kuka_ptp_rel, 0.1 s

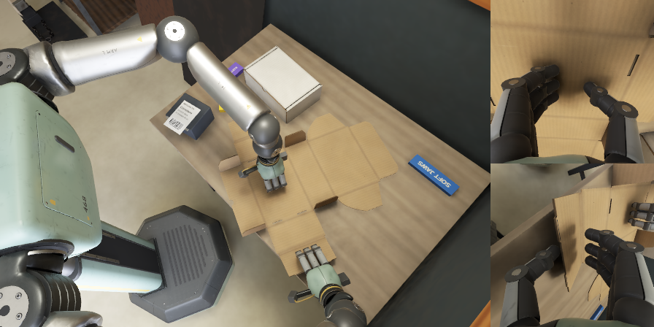R joints 86 55 -118 79 -40 37 32, 547 -288 42, -1 62 -79, 0 79 62, 36, tips 0 -27 144, 23 26 146, 0 26 146, -23 26 146. L joints 87 4 -115 74 -65 4 72, 541 -2 21, 0 -1 -100, -1 100 -1, 35, tips 0 26 145, 23 -27 147, 0 -26 147, -23 -27 147. Torso joints 781. Base. Camera 440 -352 967, 4 41 -91, 94 -33 -11

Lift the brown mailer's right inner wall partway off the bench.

R: PTP_REL {A1 -0.41, A2 0.40, A3 1.17, A4 0.84, A5 0.53, A6 0.81, A7 0.69}
R: GRIP(36.2)
L: PTP_REL {A1 0.06, A2 0.05, A3 0.05, A4 0.15, A5 -0.06, A6 -0.03, A7 0.08}
L: GRIP(35.2)
L: SET_thumb({thumb_x 0.0, thumb_y 1.6, thumb_z 0.6})
